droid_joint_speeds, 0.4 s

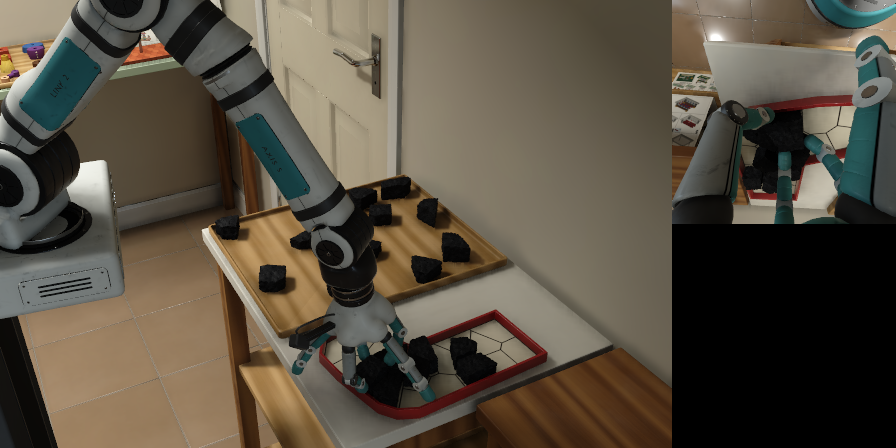R joints 32 34 115 12 24 -92, 500 -245 43, 15 1 -99, 65 76 11, 52, tips 0 -32 147, 106 -35 135, 21 28 147, -20 29 147, -106 -34 135. Torso joints 680. Base. Camera 217 -1089 849, 23 82 -52, 96 -29 -3

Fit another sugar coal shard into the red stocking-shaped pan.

[-0.01, -0.02, -0.01, -0.02, 0.02, 0.03, 0.61, 0.000, -0.016, 0.000, 0.008, -0.003, -0.006, 0.008, 0.012, 0.000, -0.010, 0.010, 0.000, -0.008, -0.003, -0.005, 0.000, 0.000, 0.000, 0.000]
